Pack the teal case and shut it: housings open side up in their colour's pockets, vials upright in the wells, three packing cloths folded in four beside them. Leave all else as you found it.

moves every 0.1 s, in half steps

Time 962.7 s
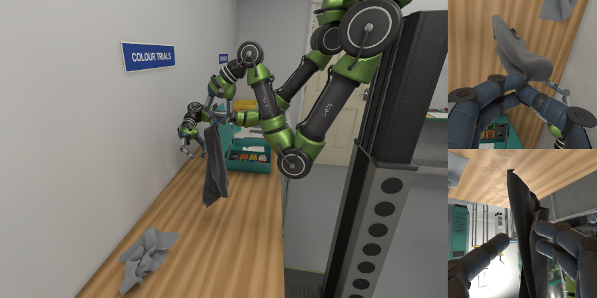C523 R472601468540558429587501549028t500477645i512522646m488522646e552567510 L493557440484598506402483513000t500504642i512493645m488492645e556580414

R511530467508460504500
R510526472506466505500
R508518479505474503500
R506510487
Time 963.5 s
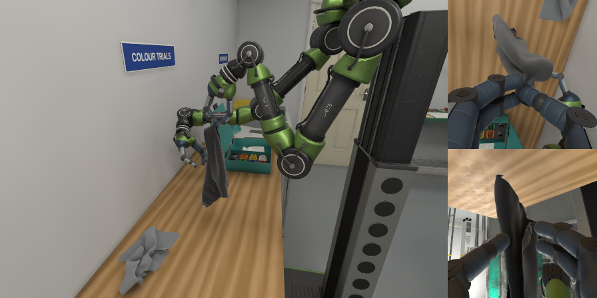C523 R474606463554562442573500568028t500477645i512522646m488522646e543560507 L493557440484598506402483513000t500504642i512493645m488492645e556580414

hold
hold
R509500495
R515500489
R523504480
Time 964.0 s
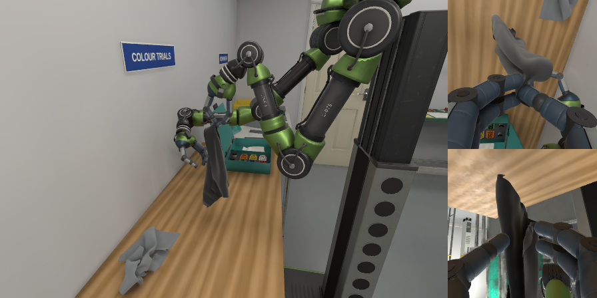C523 R475606462554562442573500568028t500477645i512522646m488522646e544561506 L493557440484598506402483513000t500504642i512493645m488492645e556580414

R528506474
R533508471
R532508469
R532508469
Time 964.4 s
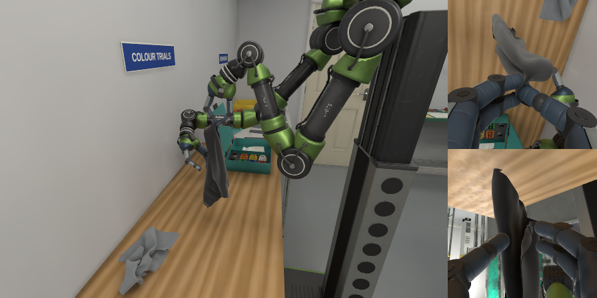C523 R478608458554562443573500568028t500477645i512522646m488522646e548565505 L493557439484598506402483513000t500504642i512493645m488492645e556580414

R532508469
R532508469
R533508471
R528506474
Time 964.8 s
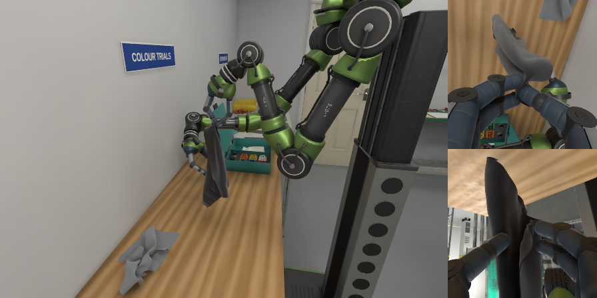C523 R483609453554562442573500568028t500477645i512522646m488522646e553569503 L493557439484598506402483513000t500504642i512493645m488492645e556580414

R521504481
R513502488
hold
R504500499
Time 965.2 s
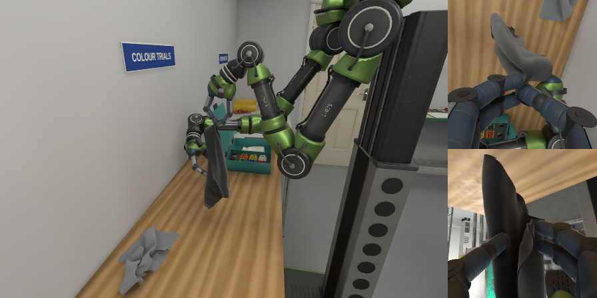C523 R487610449554562442573500568028t500477645i512522646m488522646e556570502 L493557439484598506402483513000t500504642i512493645m488492645e556580414

hold
hold
hold
R504498501500498500500
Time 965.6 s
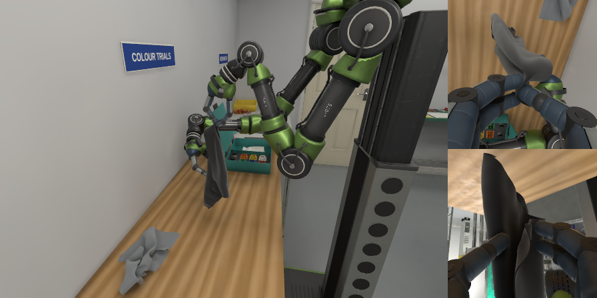C523 R487610449554562442573500568028t500477645i512522646m488522646e556570502 L493557439484598506402483513000t500504642i512493645m488492645e556580414

hold
hold
hold
hold
R503498501t500501500
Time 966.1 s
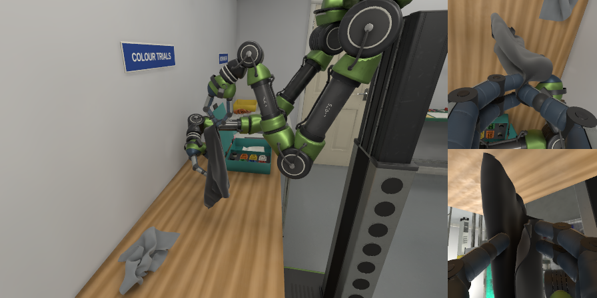C523 R487610450554562443572500569028t500477645i512522646m488522646e556570502 L493557439484598506402483513000t500504642i512493645m488492645e556580414

R501496504t500505500i500495500m500496500
R498496507
Rt500505500i500495500m500496500
R499498504t500505500i500495500m500496500
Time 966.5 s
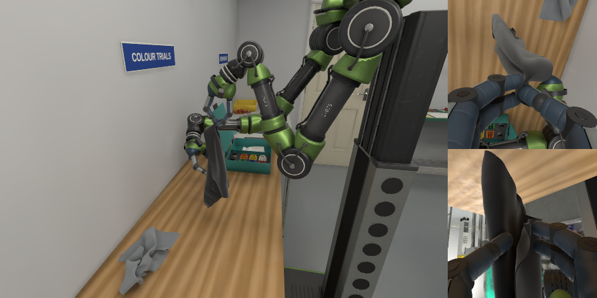C523 R486610450554562443572500569019t500482645i512517647m488518646e555570502 L493557439484598506402483513000t500504642i512493645m488492645e556580414

Rt500505500i500495500m500496500
Rt500505500i500495500m500496500
Rt500505500i500495500m500496500
Rt500505500i500495500m500496500
